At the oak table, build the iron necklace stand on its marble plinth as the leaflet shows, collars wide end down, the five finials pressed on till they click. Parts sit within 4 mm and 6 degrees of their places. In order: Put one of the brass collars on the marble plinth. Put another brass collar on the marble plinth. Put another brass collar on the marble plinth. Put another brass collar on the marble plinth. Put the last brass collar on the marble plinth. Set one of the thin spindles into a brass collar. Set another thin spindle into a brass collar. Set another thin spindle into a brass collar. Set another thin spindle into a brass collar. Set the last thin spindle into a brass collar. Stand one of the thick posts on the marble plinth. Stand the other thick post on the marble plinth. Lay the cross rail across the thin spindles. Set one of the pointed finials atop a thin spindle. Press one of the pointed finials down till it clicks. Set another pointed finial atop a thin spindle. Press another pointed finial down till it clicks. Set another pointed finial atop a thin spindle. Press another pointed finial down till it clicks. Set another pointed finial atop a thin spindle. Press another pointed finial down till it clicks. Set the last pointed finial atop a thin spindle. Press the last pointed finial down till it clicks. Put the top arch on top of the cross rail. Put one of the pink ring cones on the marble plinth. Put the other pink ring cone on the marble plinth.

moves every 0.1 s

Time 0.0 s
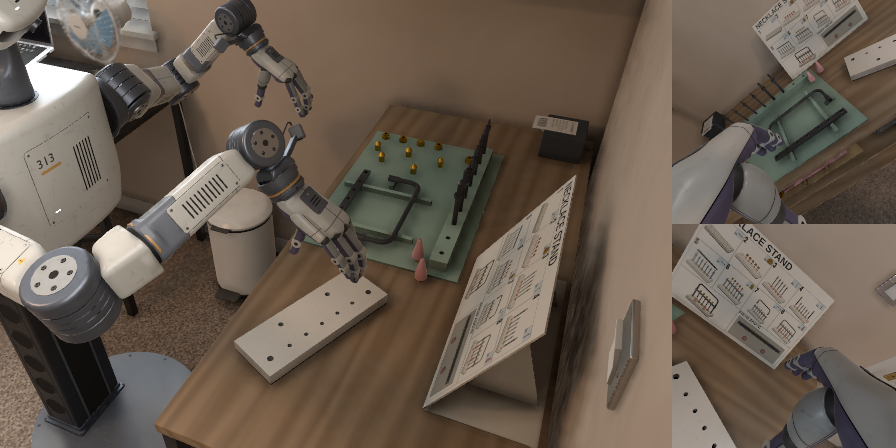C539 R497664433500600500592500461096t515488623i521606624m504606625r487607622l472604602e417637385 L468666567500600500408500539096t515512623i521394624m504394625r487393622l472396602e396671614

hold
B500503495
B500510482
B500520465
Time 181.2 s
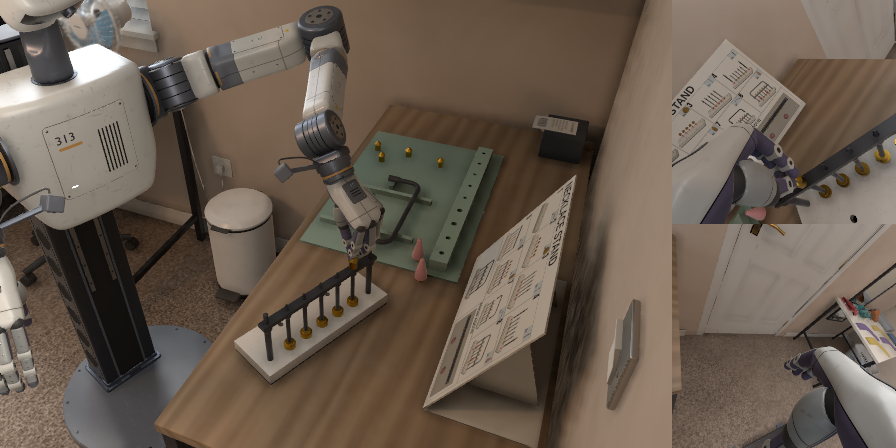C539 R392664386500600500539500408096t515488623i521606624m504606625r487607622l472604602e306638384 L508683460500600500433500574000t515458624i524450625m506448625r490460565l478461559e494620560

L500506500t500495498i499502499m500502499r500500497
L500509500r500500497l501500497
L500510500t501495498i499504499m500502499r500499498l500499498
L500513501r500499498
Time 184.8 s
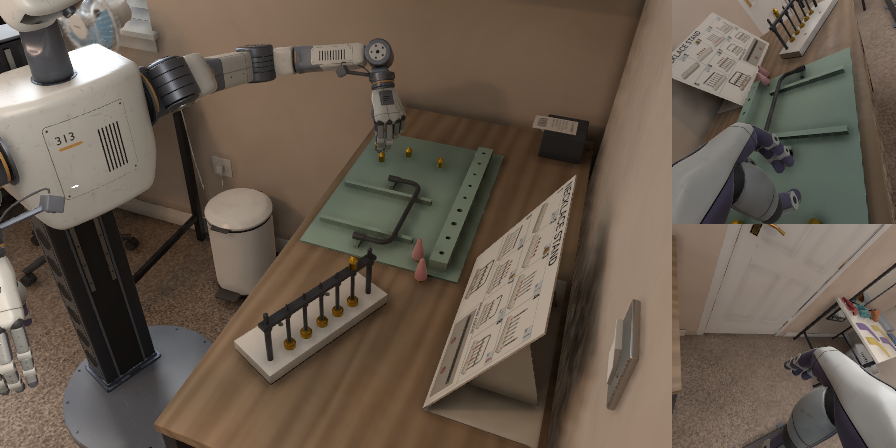C539 R392664386500600500539500408096t515488623i521606624m504606625r487607622l472604602e306638384 L530703589500600499483501599026t515474625i524433626m506432625r490460566l479461560e449662620

L507524542501506500500
L505524526
L503521512
L501513503
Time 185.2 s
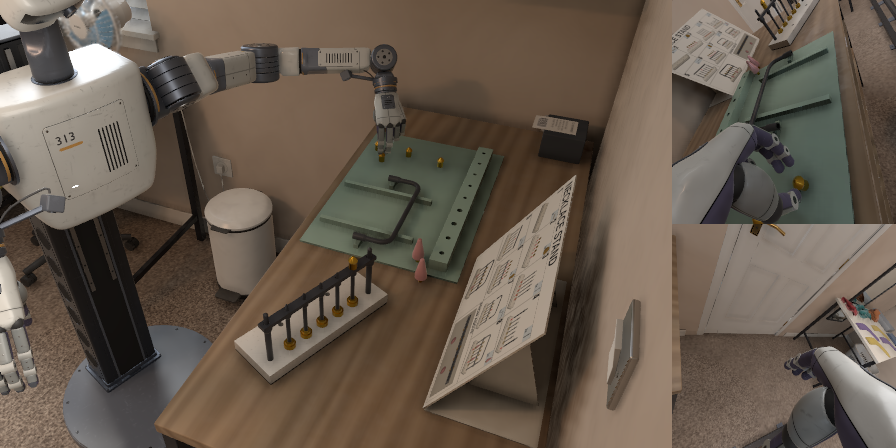C539 R392664386500600500539500408096t515488623i521606624m504606625r487607622l472604602e306638384 L531711598500600499487501599026t515474625i524433626m506432625r490460566l479461560e452661619

L500505500
hold
hold
hold
L500507500
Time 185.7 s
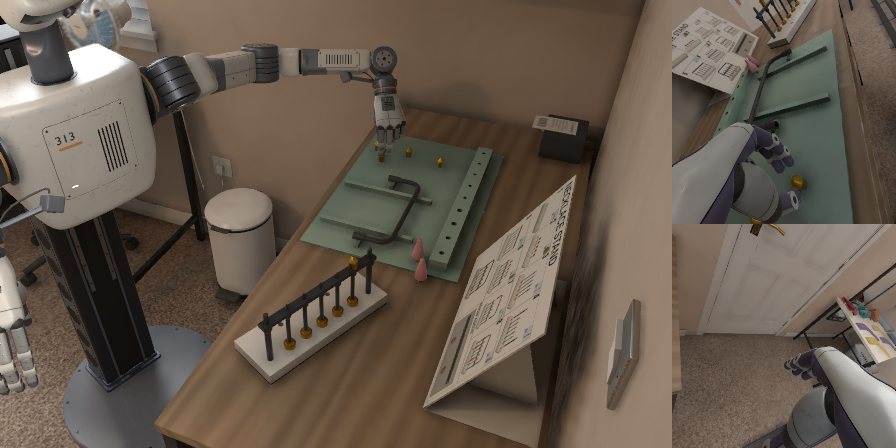C539 R392664386500600500539500408096t515488623i521606624m504606625r487607622l472604602e306638384 L531712598500600500487500599026t515474625i524433626m506432625r490460566l479461560e452661619

L500514500500501500500
L500519500
L501517499
L500511500
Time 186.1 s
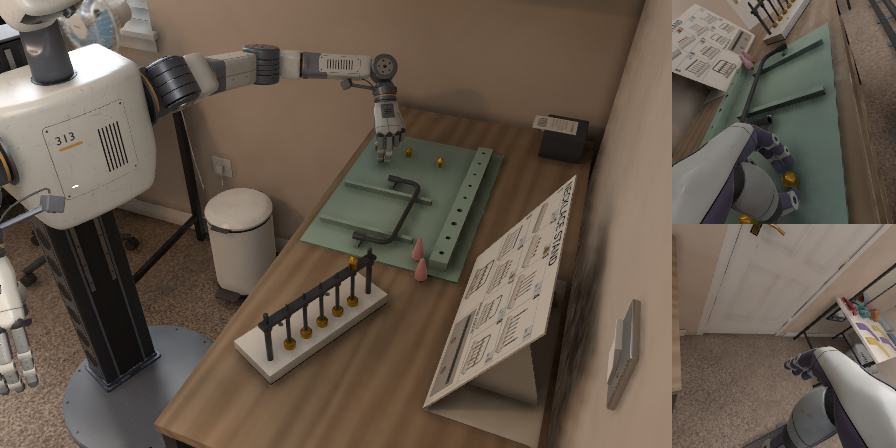C539 R392664386500600500539500408096t515488623i521606624m504606625r487607622l472604602e306638384 L531718598500600500488500599026t515474625i524433626m506432625r490460566l479461560e452662618

hold
hold
Lt500494500i500506500m500505500
hold
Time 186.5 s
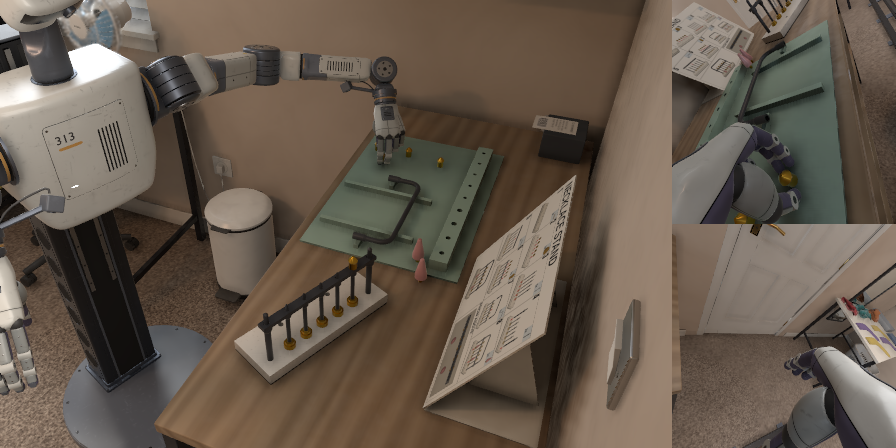C539 R392664386500600500539500408096t515488623i521606624m504606625r487607622l472604602e306638384 L531719598500600500488500599024t515473625i524434626m506433625r490460566l479461560e452662618

Li500506500m500505500
Lt500495500i500506500m500505500
Lt500495500i500506500m500505500
Lt500495500i500506500m500505500
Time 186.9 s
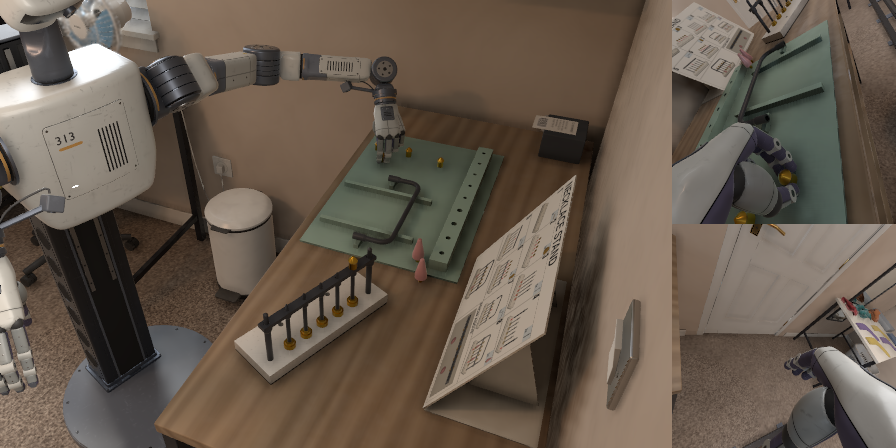C539 R392664386500600500539500408096t515488623i521606624m504606625r487607622l472604602e306638384 L531719598500600500488500599011t515466625i524441626m506440626r490460566l479461560e452662618

Lt500499499i499502499m500501499
Lt500494498i499503499m500502499r500500499l500500499
Lt501492497i499503498m500503498r500500497l500500497
hold
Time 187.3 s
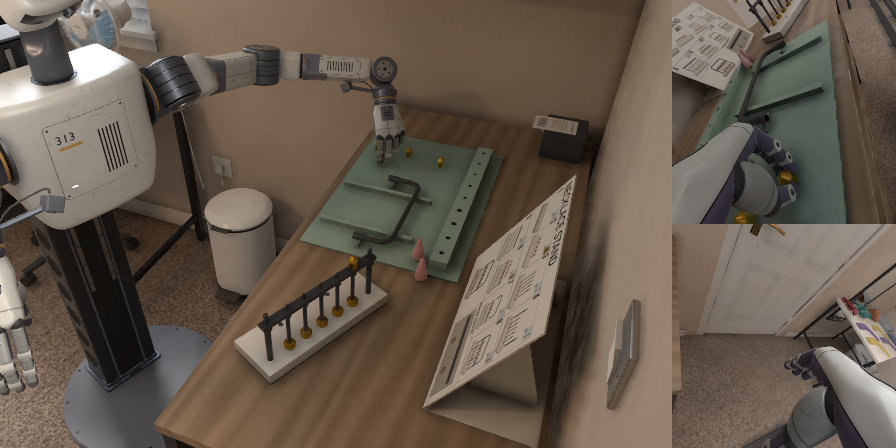C539 R392664386500600500539500408096t515488623i521606624m504606625r487607622l472604602e306638384 L531719598500600500488500599009t515466624i524443626m507441625r490460565l479461559e452662618

Lr500500497l501500497
Lt501494499r500500497l501500498
Ll500499498
hold
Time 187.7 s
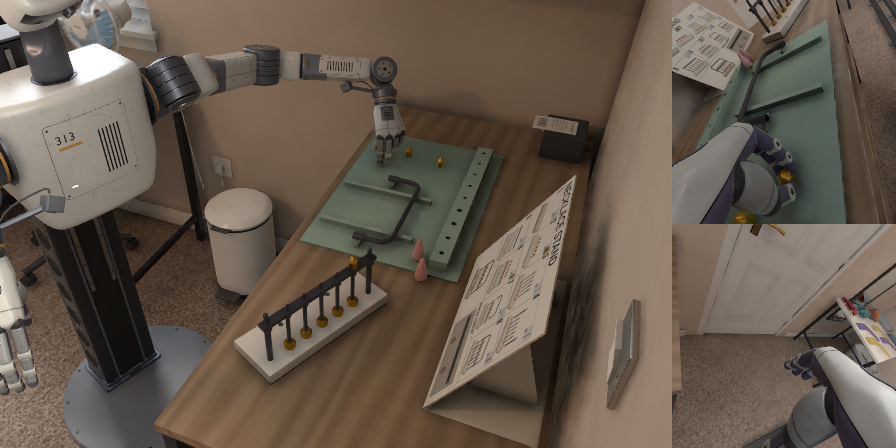C539 R392664386500600500539500408096t515488623i521606624m504606625r487607622l472604602e306638384 L531719598500600500488500599009t515465625i524443625m507441625r491460561l479461555e452662618

L500494499t501494498r499499499l500499499
L500483498
L498470491500499500500
L496460479500497500500r500499499l500500499e493500504
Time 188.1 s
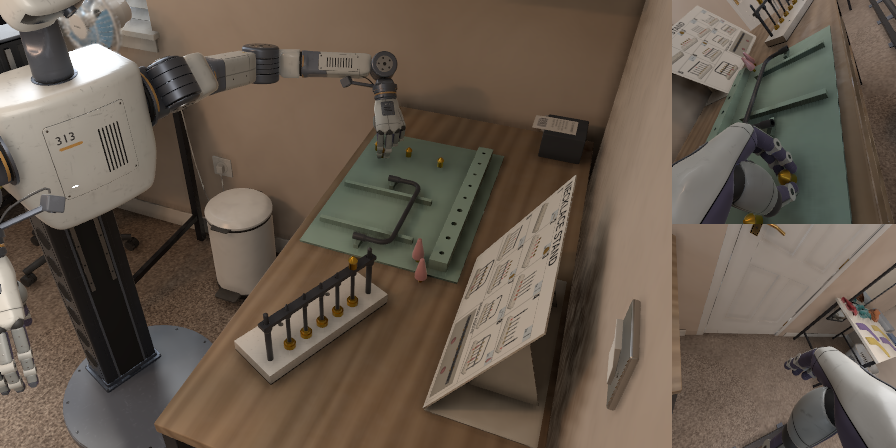C539 R392664386500600500539500408096t515488623i521606624m504606625r487607622l472604602e306638384 L531713597500600500487500599009t515465624i524443625m507441625r490459560l479460554e451661619

L492462464500495501500
L490471450500494500500
L488482443500493500500
L487486439500493500500
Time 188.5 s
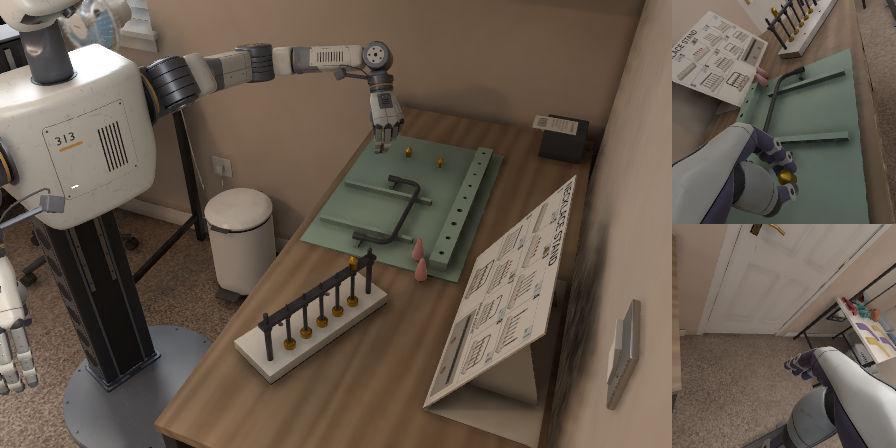C539 R392664386500600500539500408096t515488623i521606624m504606625r487607622l472604602e306638384 L528701580500600500480500598009t515465624i524443625m507441625r490459559l478460554e448661621

L487488439500493500500e500499500
L487489439499493500500e505498498
L487489438499493500500e509495497
L487489438499492500500e513491496
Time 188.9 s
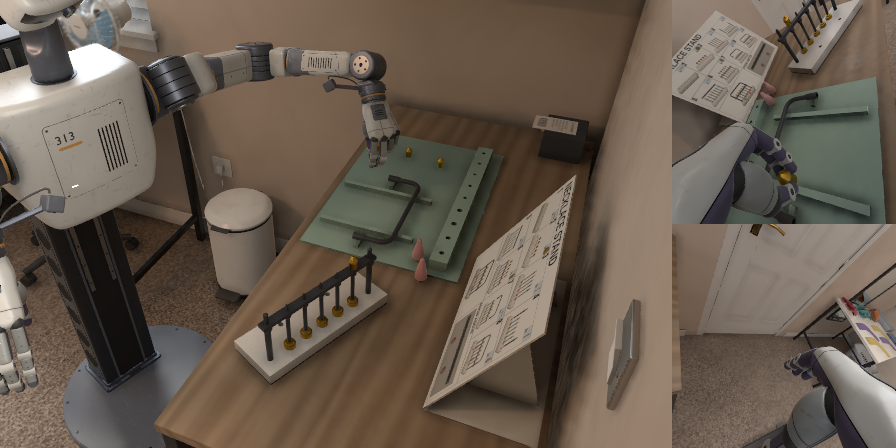C539 R392664386500600500539500408096t515488623i521606624m504606625r487607622l472604602e306638384 L523697556500600501471500596009t515465624i524443625m507441625r490459559l478460554e449660620

L487488439499492500500e518487494
L487488439499492500500e523484491
L487488440500493500500e527482488
L487489439500493500500e531479484
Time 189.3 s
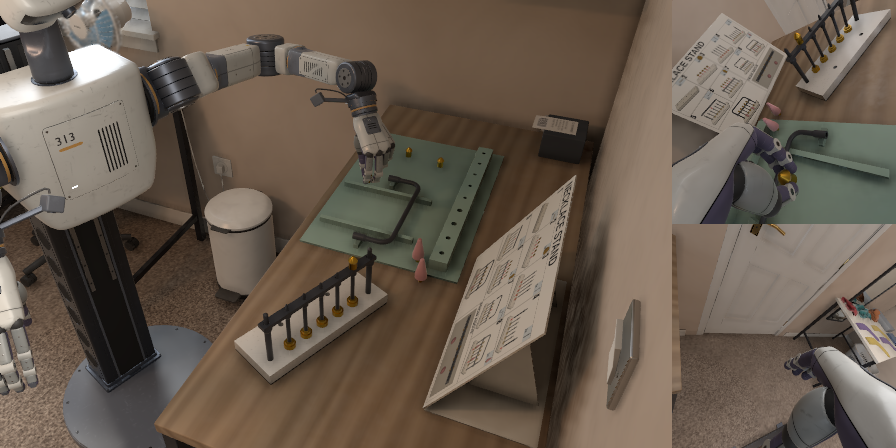C539 R392664386499600500539500408096t515488623i521606624m504606625r487607622l472604602e307638383 L518693533500600501461499592009t515465624i524443625m507441625r490459559l478460554e457654617

L488488439499493500500e534475480
L488489439499492500500
L487489439499492500500
L487488438499492500500
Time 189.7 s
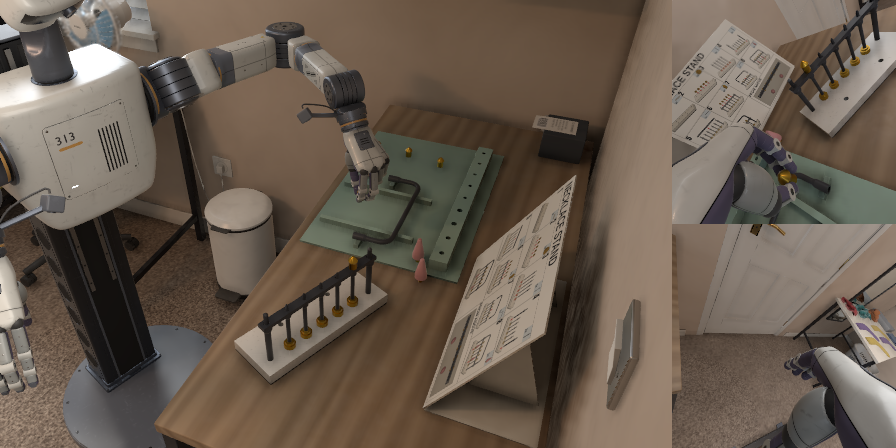C539 R392664386499600500539500408096t515488623i521606624m504606625r487607622l472604602e307638383 L513688510500600500453500588009t515465624i524443625m507441625r490459559l478460554e472643607

L487488439500493500500
L487488439500493500500e536464451
L487488439500493500500e533463445
L487488439499492500500e528465442
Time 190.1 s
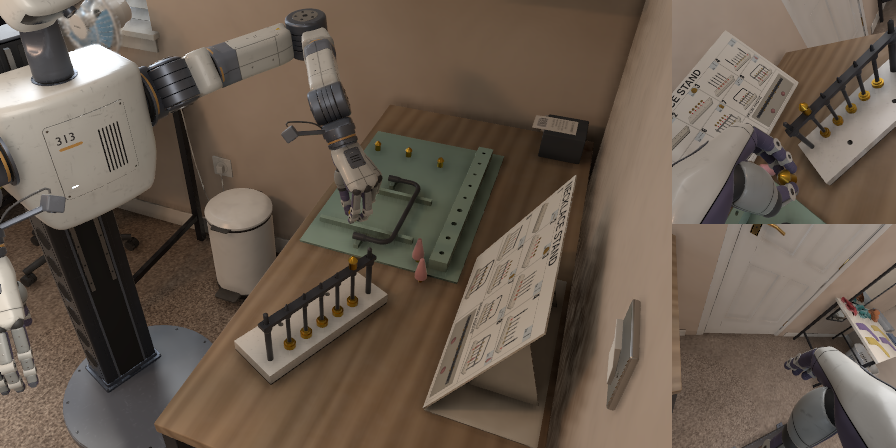C539 R392664386499600500539500408096t515488623i521606624m504606625r487607622l472604602e307638383 L508684486500600501445499583009t515465624i524443625m507441625r490459559l478460554e486630589

L487488439499492500500e523468439
L487488440499492500500
L488492441500493500500
L489500447500494500500
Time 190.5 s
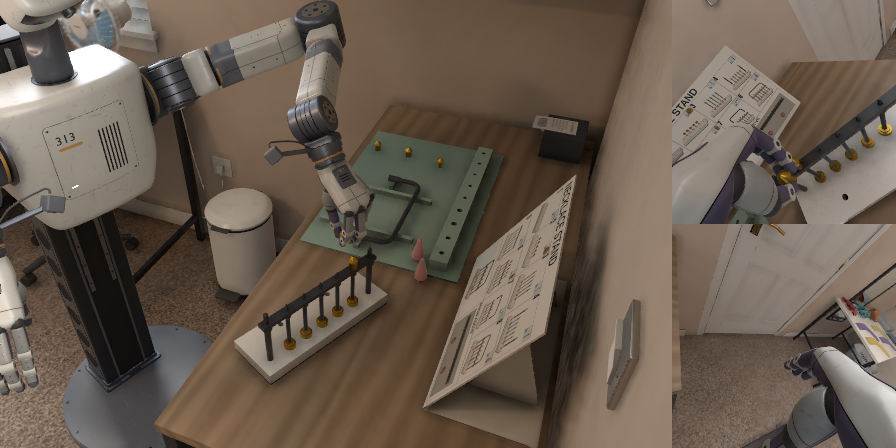C539 R392664386499600500539500408096t515488623i521606624m504606625r487607622l472604602e307638383 L503680463500600500437500577009t515465624i524443625m507441625r490459559l478460554e493619565

L492509460500495500500
L495515477
L498515491
hold
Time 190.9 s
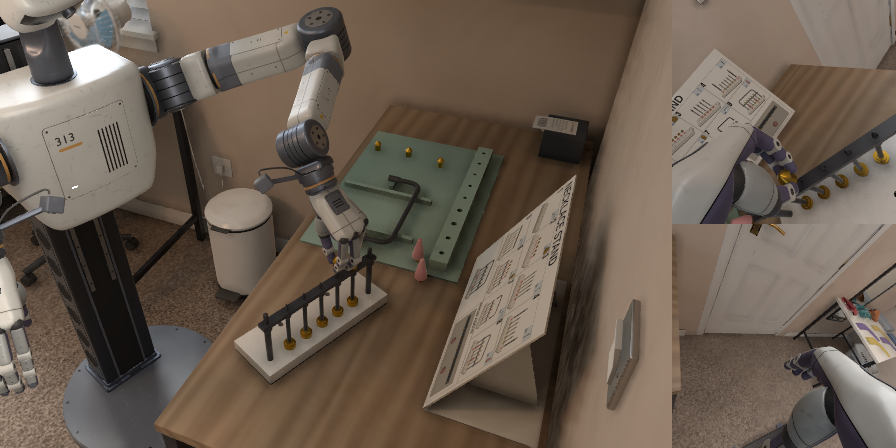C539 R392664386500600500539500408096t515488623i521606624m504606625r487607622l472604602e307638383 L501684452500600501433499574009t515465624i524443625m507441625r490459559l478460554e495619552

hold
L500500501
hold
hold
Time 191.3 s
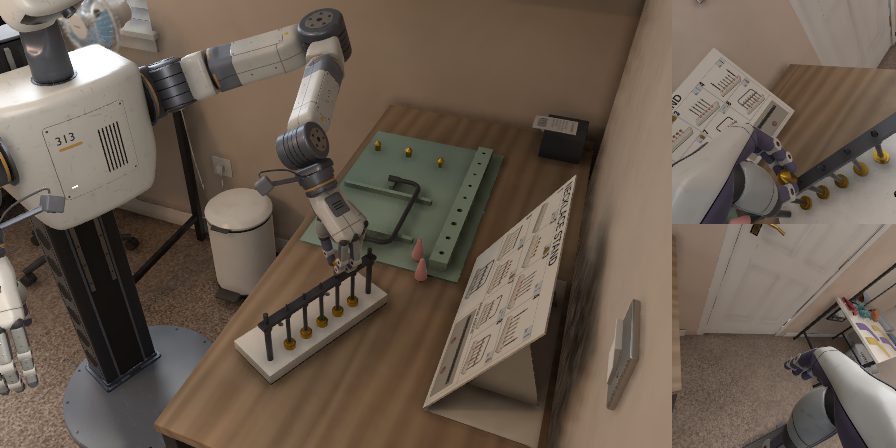C539 R392664386500600500539500408096t515488623i521606624m504606625r487607622l472604602e306638384 L501685452500600500433500574009t515465624i524443625m507441625r490459559l478460554e495619552

L500502501
L500505501e500499499
L499506501
L499506500
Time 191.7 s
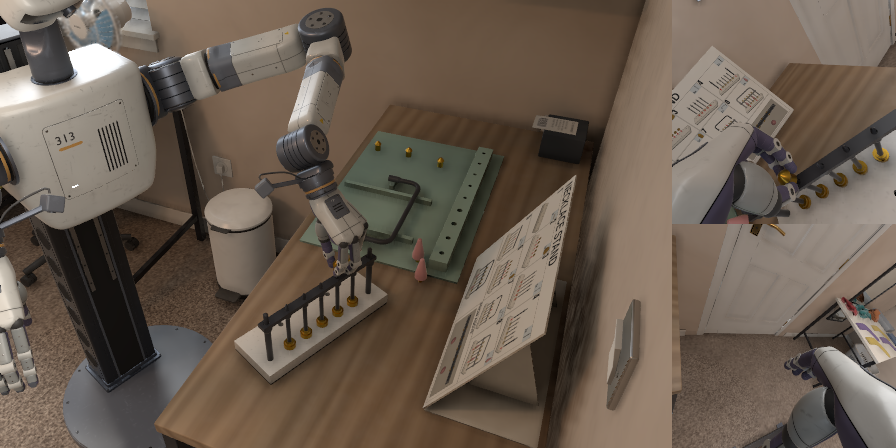C539 R392664386500600500539500408096t515488623i521606624m504606625r487607622l472604602e306638384 L501686453500600500433500574009t515465624i524443625m507441625r490459559l478460554e495619552

L500506500
L500507500
L500506500
L500505500
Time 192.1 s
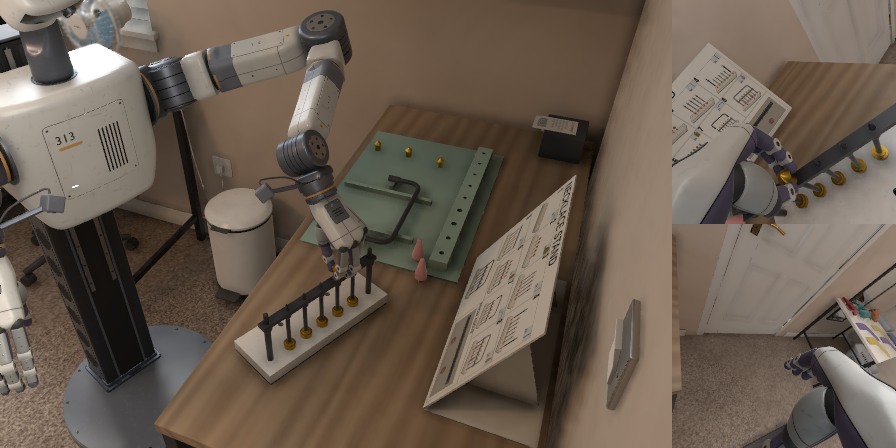C539 R392664386500600500539500408096t515488623i521606624m504606625r487607622l472604602e306638384 L501689453500600500433500574009t515465624i524443625m507441625r490459559l478460554e496620551

L500503500
hold
hold
Lt501495499i500502500
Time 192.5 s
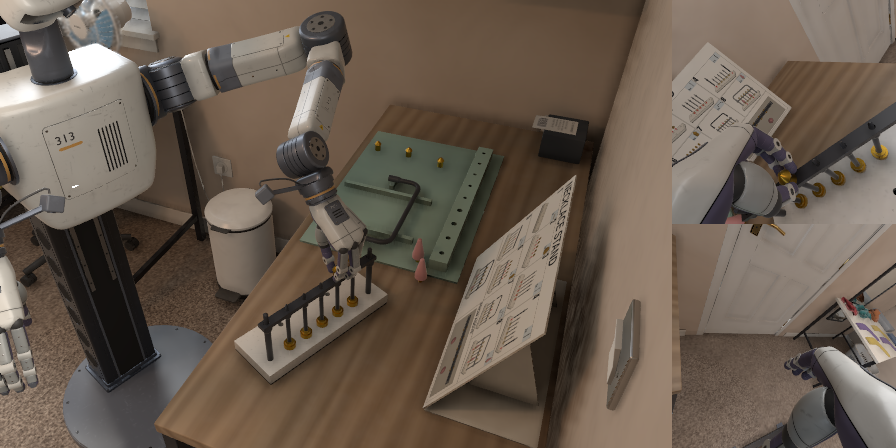C539 R392664386500600500539500408096t515488623i521606624m504606625r487607622l472604602e306638384 L501689453500600500433500574009t515465624i524443625m507441625r490459559l478460554e496620551

Lt500498500i500501500m500501500
Lt500501500i500499500m500499500
Lt500503500i500497500m500496500
Lt500505500i500495500m500495500
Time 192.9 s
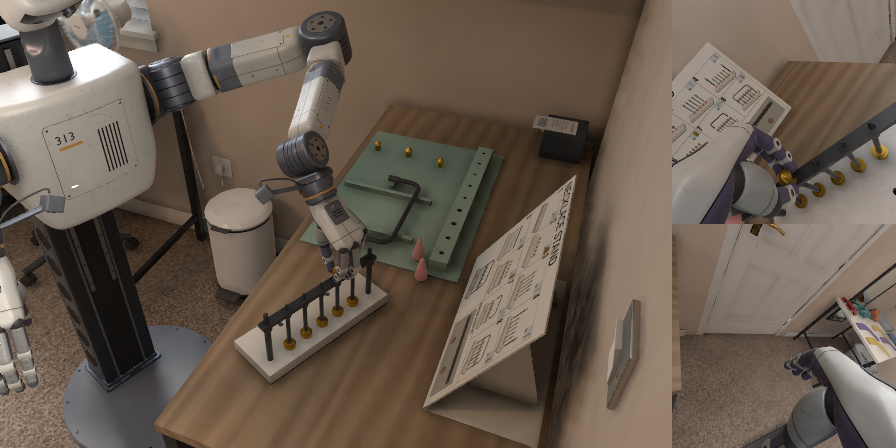C539 R392664386500600500539500408096t515488623i521606624m504606625r487607622l472604602e306638384 L501689453500600500433500574013t515468625i524441626m507438625r490459559l478460554e496620551

Lt500505500i500494500m500495500r500500502l500501502
Lt500503500m500498500r500502503l501502503
Li499497500r500502503l501502503
L500499500r500501503l501501503
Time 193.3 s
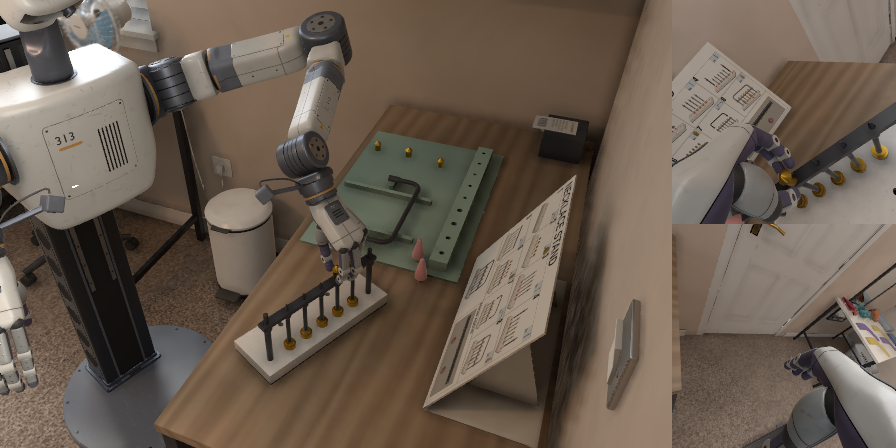C539 R392664386500600500539500408096t515488623i521606624m504606625r487607622l472604602e306638384 L501689453500600500433500574021t515471625i524435626m507435625r490461562l479462557e496620551

L500493500
L500487500r500500502
L501484500r500500502l500499501
L502485501
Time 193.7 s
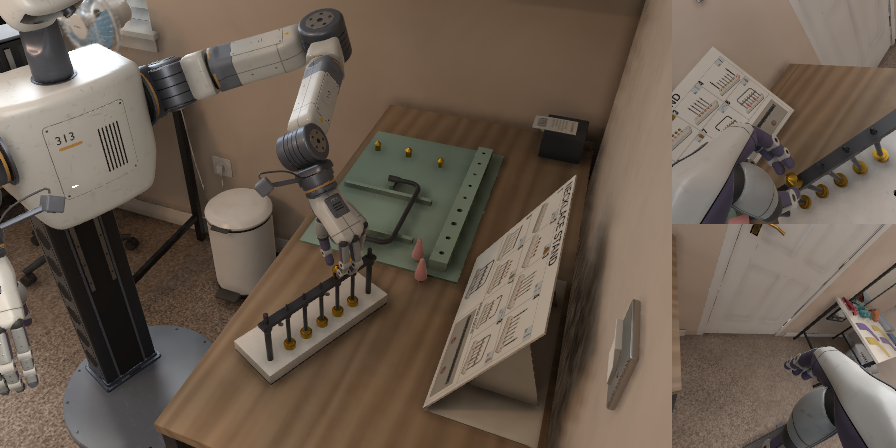C539 R392664386500600500539500408096t515488623i521606624m504606625r487607622l472604602e306638384 L501685453500600500433500574021t515471625i523435626m507435625r490461565l479461559e495619552

L502490501r500499501l500499501
Ll500500501
hold
Lt500494500i500505500m500505500
hold
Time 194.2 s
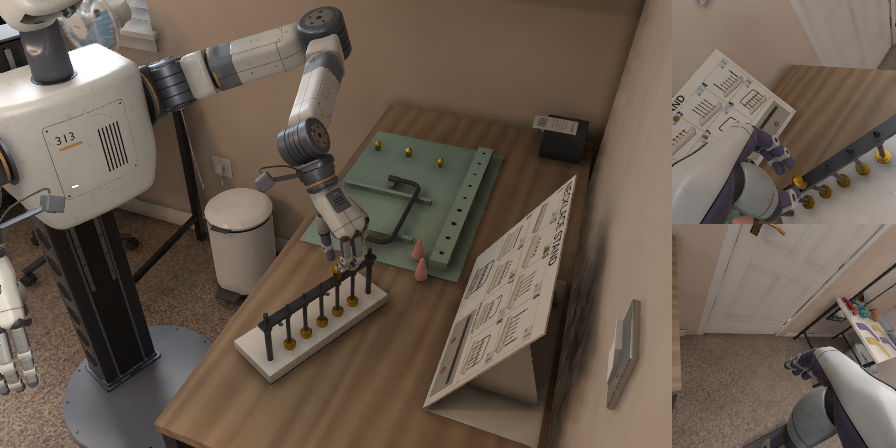C539 R392664386500600500539500408096t515488623i521606624m504606625r487607622l472604602e306638384 L501683453500600500433500574020t515470625i523436626m507436625r490460566l479461560e495618553

Li500506500m500505500
Lt500495500i500506500m500505500
Lt500495500i500506500m500505500
Lt500495500i500506500m500505500
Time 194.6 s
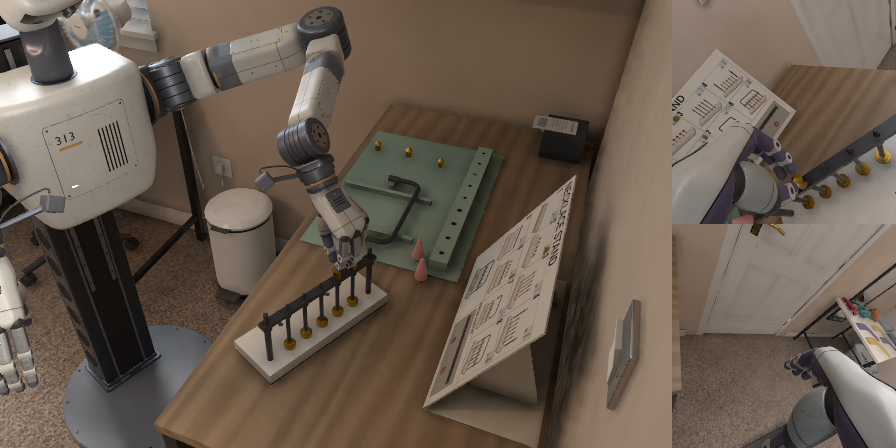C539 R392664386500600500539500408096t515488623i521606624m504606625r487607622l472604602e306638384 L501683453500600500433500574005t515463625i524444626m507443625r490460566l479461560e495618553

Lt500495500i500506500m500506500
Lt500495500
L500501500t500495499i499504499m499503499l500500499
L500503500t501493498i499504498m499503498r500500497l501500497
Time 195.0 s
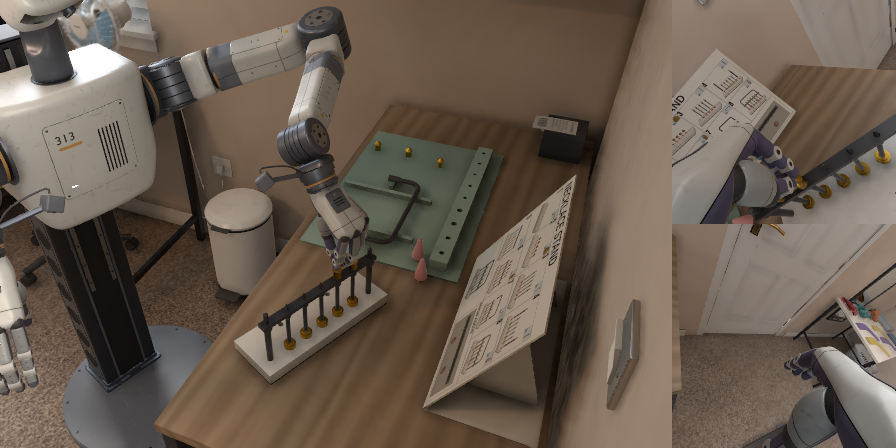C539 R392664386500600500539500408096t515488623i521606624m504606625r487607622l472604602e306638384 L501683453500600500433500574000t515459625i524449626m507448626r490460566l478461559e495618553

L500506500t500495499i500503499m500502499
L500509500t501495498i500503499m500503499r500500497l501499498
L500511500t501494498i500503499r500499498l500499498e500500497
L500513501i499503499r500499498
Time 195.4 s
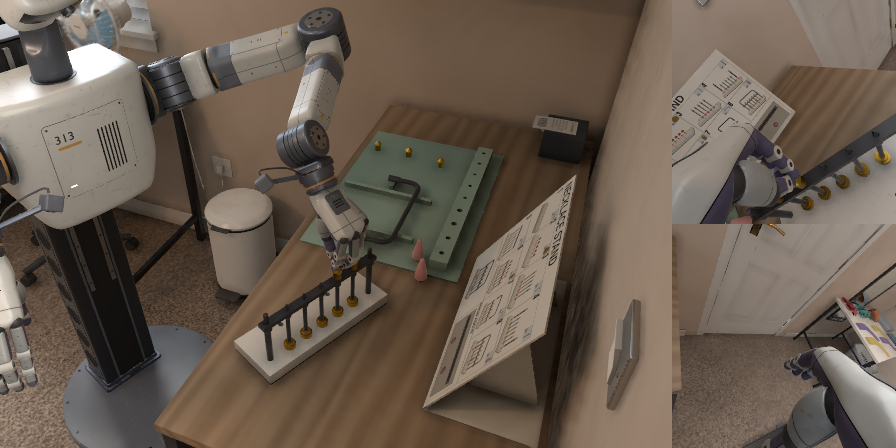C539 R392664386500600500539500408096t515488623i521606624m504606625r487607622l472604602e306638384 L501684452500600499433501575000t515457624i524451625m506449625r490459562l479460556e495619552

L501515501r500499498l500500498
Lt500495498r500499498l500499498
hold
hold
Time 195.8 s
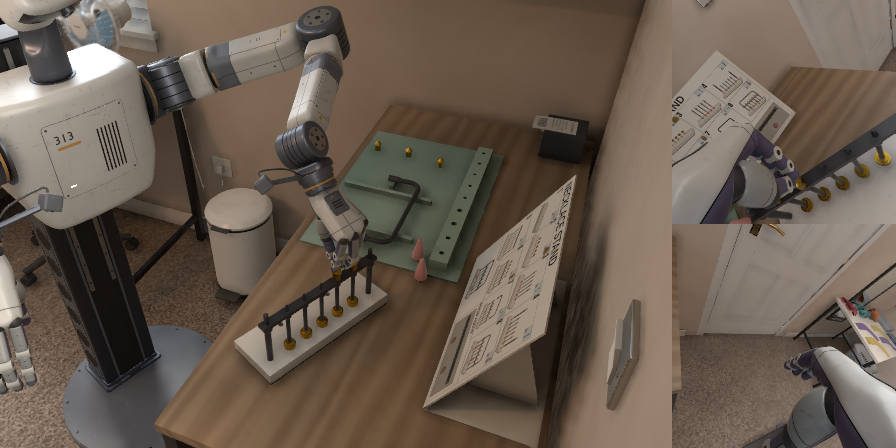C539 R392664386500600500539500408096t515488623i521606624m504606625r487607622l472604602e306638384 L501684452501600498433502575000t515458624i524452625m506449625r490458560l479459554e495618552

L501504502
L502493504r499500499
L507481512501499500500t500500499i500497501m500498500r500501501l500501501
L512472523t500509500i501488501m500490500r500500502l500500502
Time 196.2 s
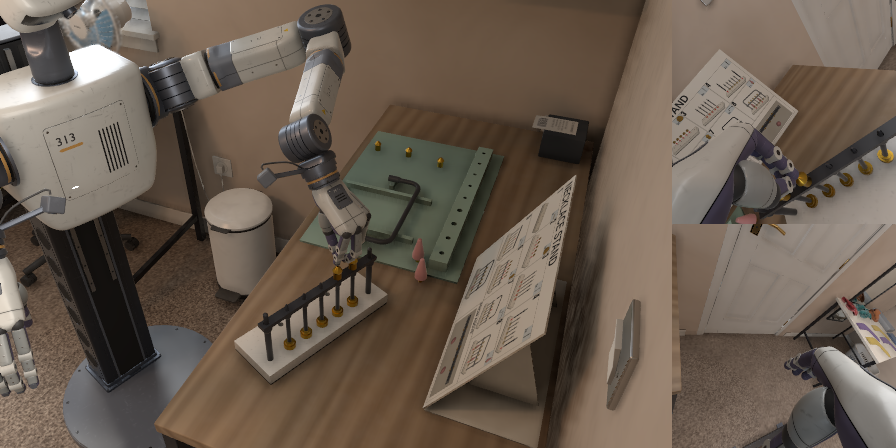C539 R393664386499600500539500408096t515488623i521606624m504606625r487607622l472604602e306638384 L503680455500600500433500574000t515458624i524450626m506448625r490459560l478460554e495617554

L518480539500498500500t500516500i502482501m500487500r500501506l500502505
L523495549t500515501i500485500m500487500e492510550
L528508555500498501500i499491499m500492500r500501503l501501503e489517553
L529511555500498500500r500500502l501500502
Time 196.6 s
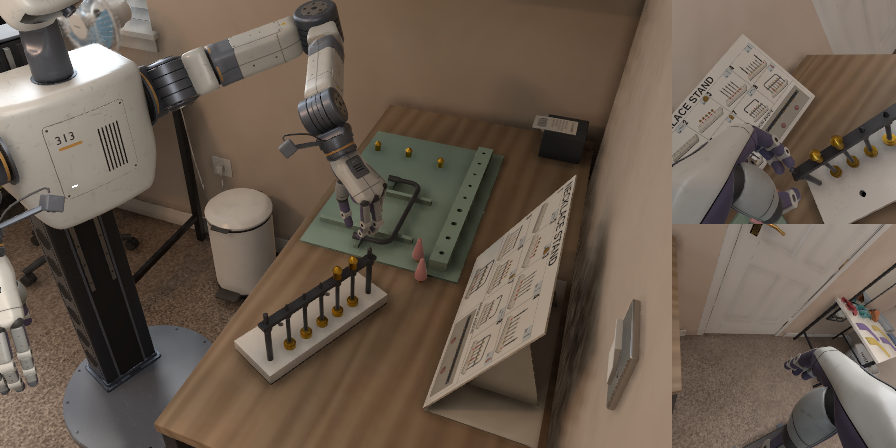C539 R392664386500600500539500408096t515488623i521606624m504606625r487607622l472604602e306638384 L512678473500600500431500573024t515473624i524434625m506433625r490460565l479461559e492620572

L528511556500497500500
L527509555
L527510555500498500500
L528510555501498500500
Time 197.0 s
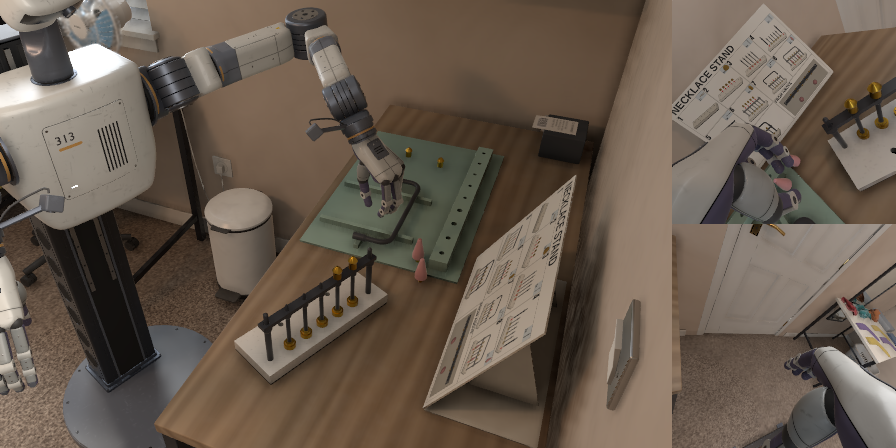C539 R392664386500600500539500408096t515488623i521606624m504606625r487607622l472604602e306638384 L522682495500600499429501571026t515474624i523433625m506433625r490459566l479461560e485631591

L528510556501498500500
L528510556501498500500
L528510556500498500500
L527510555500498500500
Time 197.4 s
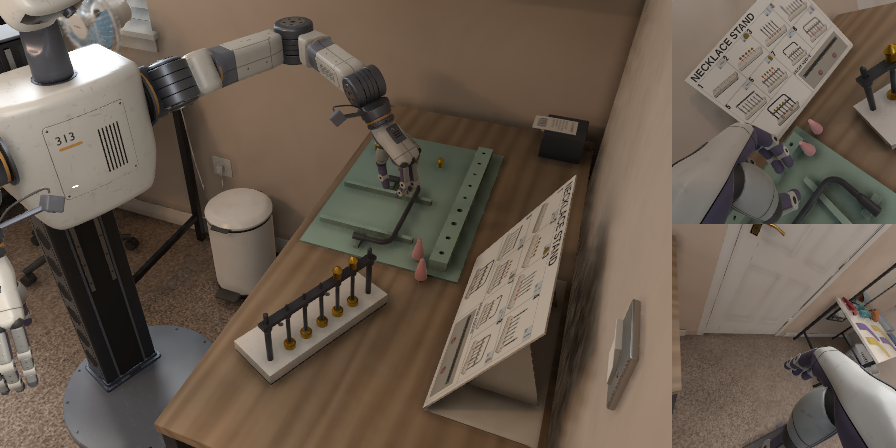C539 R392664386500600500539500408096t515488623i521606624m504606625r487607622l472604602e306638384 L533686516500600500427500569026t515474624i523433625m506433625r490459566l479461560e476640603

L528510556500497500500
L528510556e480518516
L528510555500498500500e484516513
L527510555500498500500e485514511
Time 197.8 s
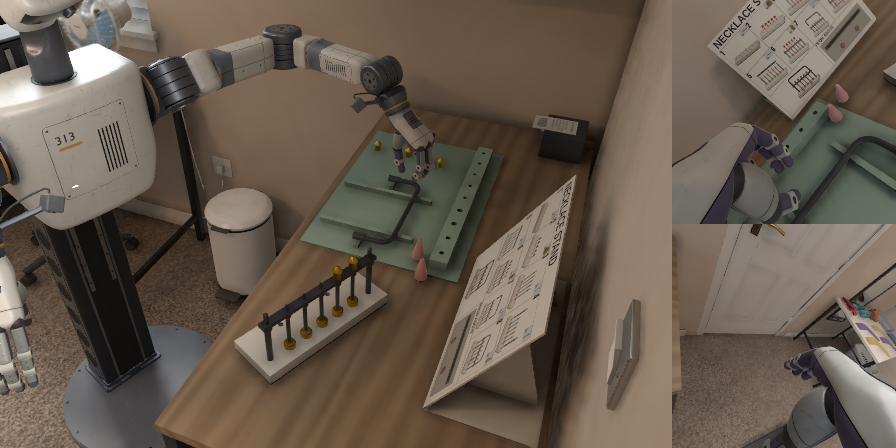C539 R392664386500600500539500408096t515488623i521606624m504606625r487607622l472604602e306638384 L543690537500600499425500567026t515474624i523433625m506433625r490459566l479461560e468647610

L528510556e487510509
L528509555500498499500e491508506
L528510555501497499500e495506503
L528510556
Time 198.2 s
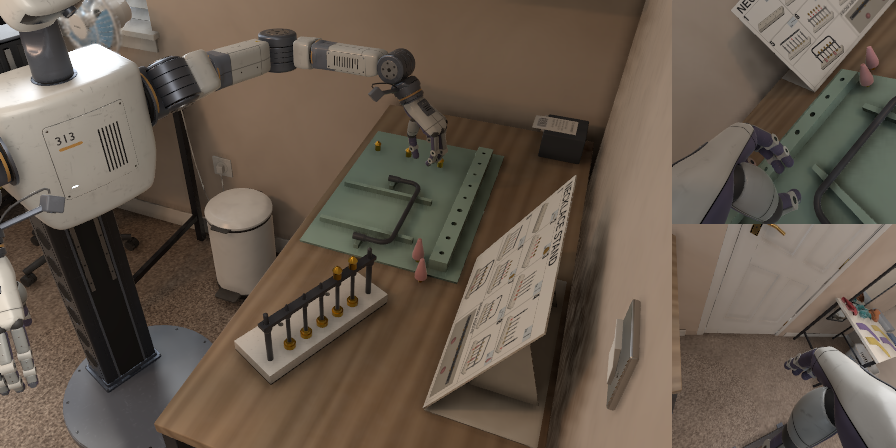C539 R392664386500600500539500408096t515488623i521606624m504606625r487607622l472604602e306638384 L554694559500600500423500564026t515474624i523433625m506433625r490459566l479461560e464650613

L527509555500498500500
L527511555500498500500
L527513554500498500500
L526516552501498500500
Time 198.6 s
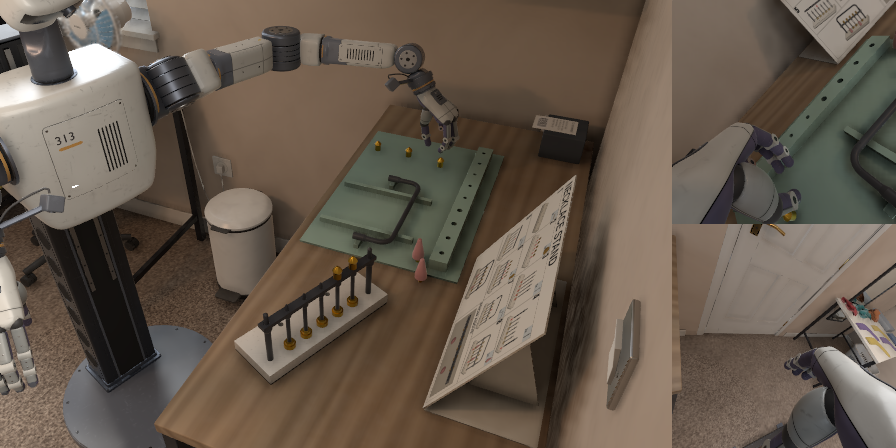C539 R392664386500600500539500408096t515488623i521606624m504606625r487607622l472604602e306638384 L565698580500600499422500562026t515474624i523433625m506433625r490459566l479461560e467648611

L522525543501498500500
L516533531
L509533518501499499500
L504526509
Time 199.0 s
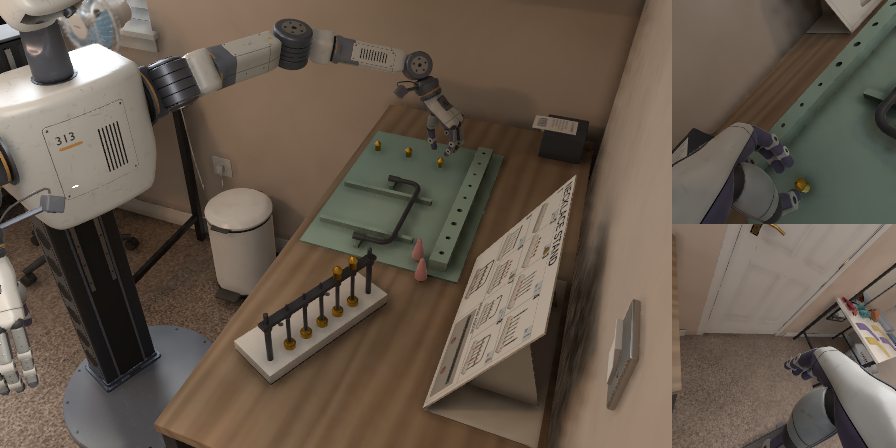C539 R392664386500600500539500408096t515488623i521606624m504606625r487607622l472604602e306638384 L570709590500600500421500561026t515474624i523433625m506433625r490459566l479461560e473643606

L501515502
hold
hold
L500500500
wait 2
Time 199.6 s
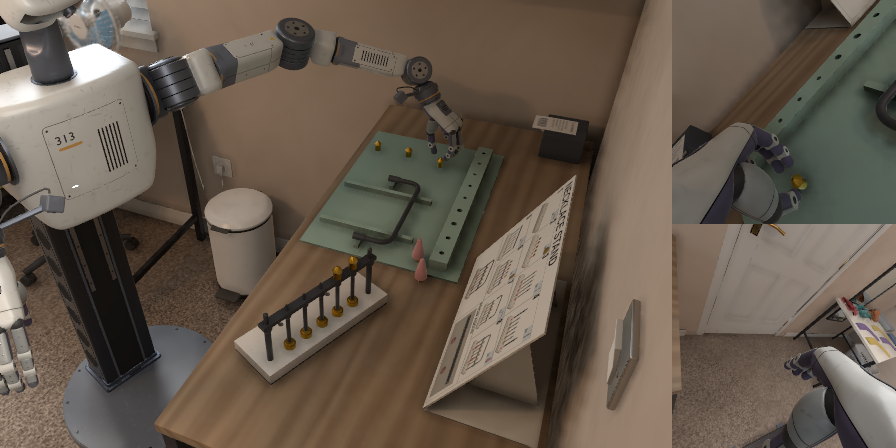C539 R392664386500600500539500408096t515488623i521606624m504606625r487607622l472604602e306638384 L570712591500600500421500561026t515474624i523433625m506433625r490459566l479461560e474643605

L501507499
L501514499
L501519499
L500517500
